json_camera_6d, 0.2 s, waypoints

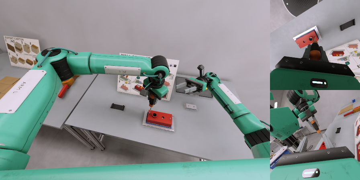R 265 -7 616, -92 28 -27, -36 -38 85, 55. L 92 52 572, 0 66 75, -65 -57 50, 29. Base. Head -2 49. Camera 683, 0 -66 -75
{"right": {"position": [0.265, -0.007, 0.616], "rotation": [-0.133, -0.881, -0.455, -0.360, -0.385, 0.850], "gripper": 0.055}, "left": {"position": [0.092, 0.052, 0.572], "rotation": [-0.759, 0.493, -0.426, -0.651, -0.569, 0.501], "gripper": 0.029}, "base": [0.000, 0.000, 0.000], "head": [-0.040, 0.849]}

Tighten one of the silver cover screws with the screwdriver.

{"right": {"position": [0.264, -0.007, 0.616], "rotation": [-0.134, -0.881, -0.455, -0.359, -0.385, 0.850], "gripper": 0.055}, "left": {"position": [0.092, 0.049, 0.569], "rotation": [-0.531, 0.639, -0.557, -0.847, -0.398, 0.352], "gripper": 0.000}, "base": [0.000, 0.000, 0.000], "head": [-0.041, 0.849]}
